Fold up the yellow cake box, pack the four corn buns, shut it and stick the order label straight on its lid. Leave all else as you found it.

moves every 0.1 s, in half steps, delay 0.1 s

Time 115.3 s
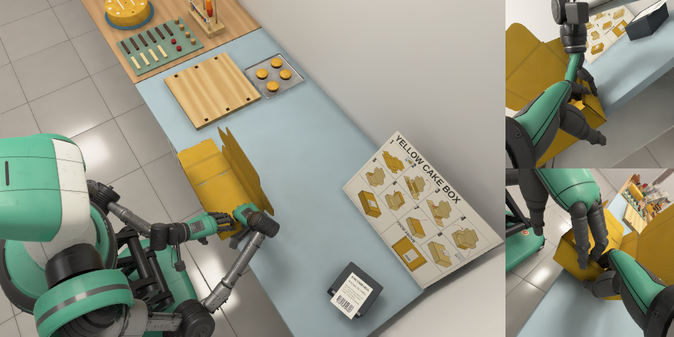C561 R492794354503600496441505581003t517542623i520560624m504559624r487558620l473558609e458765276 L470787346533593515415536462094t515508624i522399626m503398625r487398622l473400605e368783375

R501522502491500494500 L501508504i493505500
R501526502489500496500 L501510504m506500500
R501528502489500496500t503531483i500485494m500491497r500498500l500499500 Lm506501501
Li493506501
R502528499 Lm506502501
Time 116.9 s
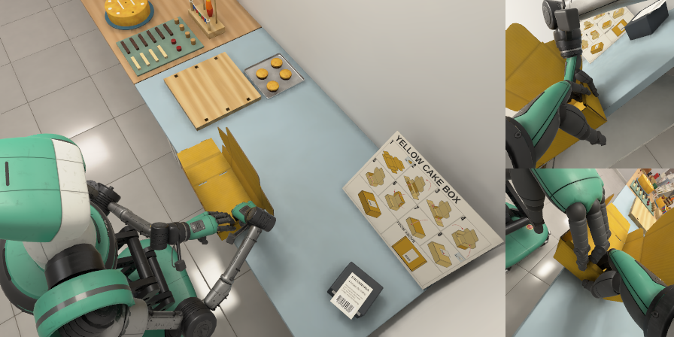C561 R491795354508599490441513580003t517541623i520560624m504558624r488556620l473557609e459764278 L470786346531594515414535462092t515508624i522401626m503400626r487398622l473400605e369783374

L496462505i491502499
L494468509i491500499m508497499e503498510
L492480513i491498499
Li499496499m501497499
Li501496499m499498500
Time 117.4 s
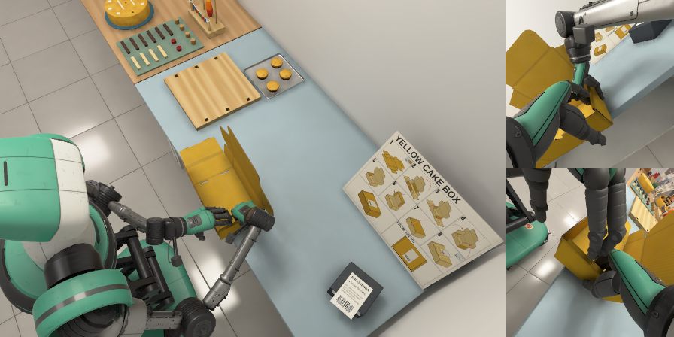C561 R491795355508599490441513580003t518542623i520560624m504558624r488556620l473557609e459764278 L468780348532594515415535461090t515508624i517403626m507401626r487398622l473400605e370782375

Li503497499m498499500
Lm498500500
Li502499500m498500500
hold
L506502501
hold
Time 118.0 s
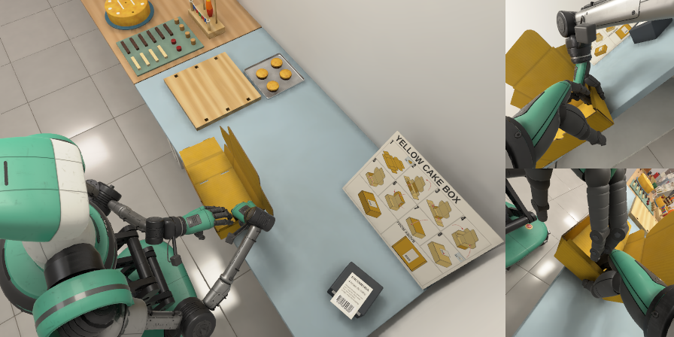C561 R491795355508599490441513580003t518542623i520560624m504558624r488556620l473557609e459764278 L468780348533593515415536461094t515508624i520399625m504399625r487398622l473400605e369782375

L506502501
hold
L504502502
hold
L504502502
L504508502
L503512500
L503514500
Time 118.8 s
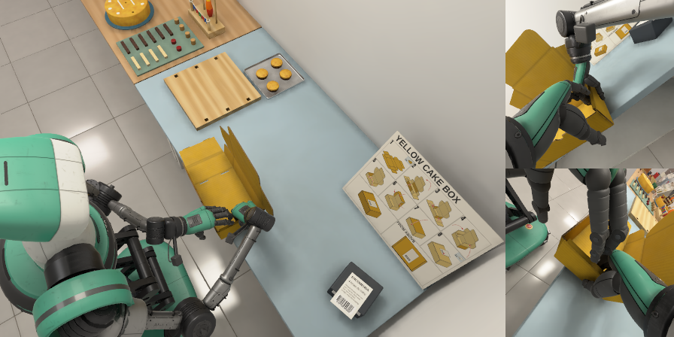C561 R491795355508599490441513580003t518542623i520560624m504558624r488556620l473557609e459764278 L469780348533593515415536461094t515508624i521399625m504399625r487398622l473400605e370782375

L503514500
L504514502
L503514500
L503516500
L504518502i501501501
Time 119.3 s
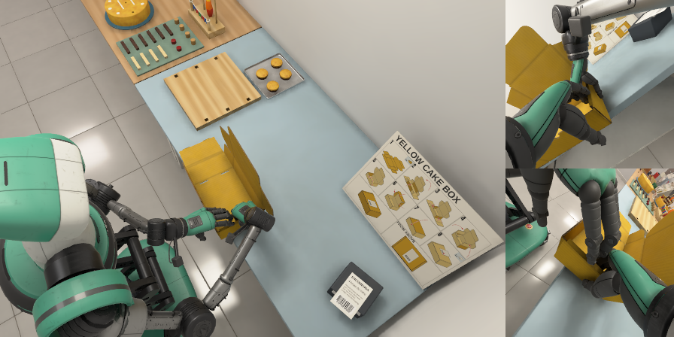C561 R491795355508599490441513580003t518542623i520560624m504558624r488556620l473557609e459764278 L469783348533593515415536461094t515508624i521398625m504399625r487398622l473400605e368783376

L504520502
L505522504i501504501
L505520504i500507502
Li500508502
Li499510503
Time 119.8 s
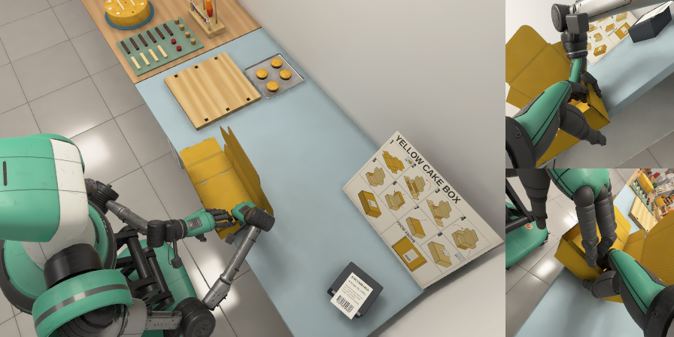C561 R491795355508599490441513580003t517542623i520560624m504558624r488556620l473557609e459764278 L469784348535592515416538462096t515508624i522393624m504399625r487398622l473400605e367783376

Li499511503
Li499512503
L504510505i500513503
L504498505i500514503
L504490505i500514504
L502484503i499513503
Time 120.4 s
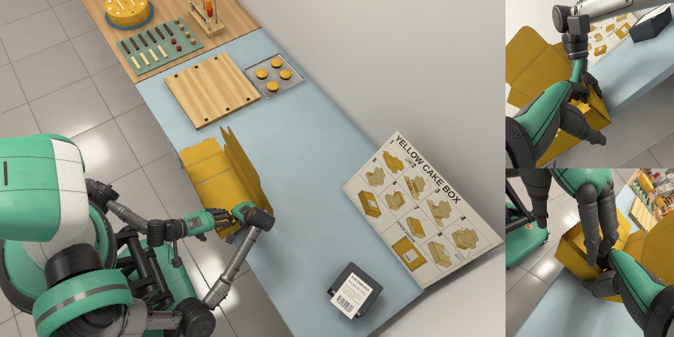C561 R491795355508599490441513580003t518542623i520560624m504558624r488556620l473557609e459764278 L469783348534593515416538462094t515507624i522398625m504399625r487398622l473400605e367783376

L500490503
L501500504
L502512503i499501500
L502516503i499499500
L501518504i499498500
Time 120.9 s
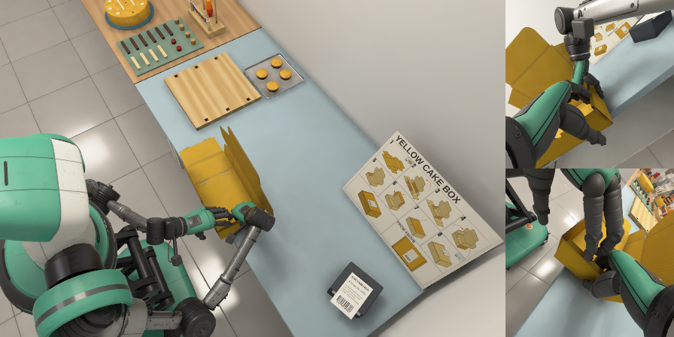C561 R491795355508599490441513580003t518542623i520560624m504558624r488556620l473557609e459764278 L468782348533593515415537462090t515508624i521406627m504399625r487398622l473400605e368783376

L502520506i499498500
L503524508i499499500
L506528508i499499500
L506530508
L505532506i498505501
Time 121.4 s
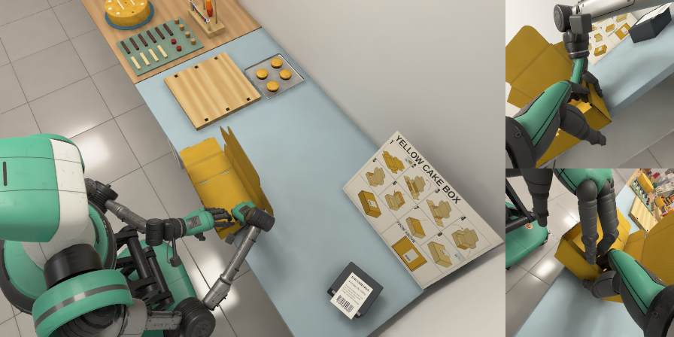C561 R491795355508599490441513580003t517542623i520560624m504558624r488557620l473557609e459764278 L468784348535592515416538462096t515508624i522395625m504399625r487398622l473400605e366783377

L503530508
Li497510502
L506524508i497514503
Li497516504
Li497517505
